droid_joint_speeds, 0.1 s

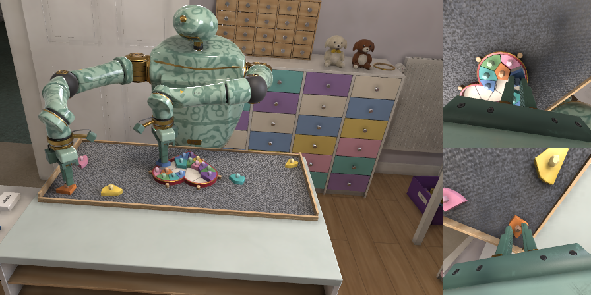R joints 104 43 -88 67 128 -115 -69, 620 -343 49, 0 0 -100, 76 66 0, 20. L joints 115 -2 -99 80 135 -100 48, 478 -77 61, 0 0 -100, -89 -45 0, 13. Torso joints 235. Base. Camera 1533 108 734, -86 1 -51, -3 100 6

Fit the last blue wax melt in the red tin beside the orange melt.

[-0.10, 0.00, 0.03, -0.06, -0.11, 0.10, -0.11, 0.82, -0.09, 0.00, -0.04, 0.02, -0.13, 0.08, -0.01, 0.92, 0.000, 0.000, 0.000, 0.00]
